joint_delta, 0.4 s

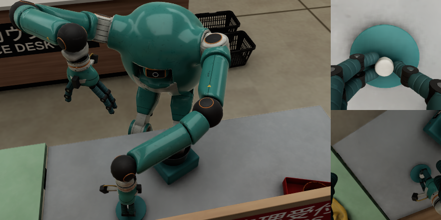R joints 154 59 -88 89 123 -99 -25, 493 -92 1030, 0 0 -100, 0 100 0, 126, tips 0 -75 146, 12 74 147, -12 74 147. L joints 120 36 -86 55 -83 82 -121, 655 72 744, 0 0 -100, -97 -24 0, 16, tips 0 17 145, 12 -17 147, -12 -16 146. Torso joints 311. Base. Camera 1041 297 1696, -65 -18 -74, -26 96 0

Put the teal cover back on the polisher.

R500500500501500500501500 L514514505519505515508484t500490497i500509497m500508498 B500500500
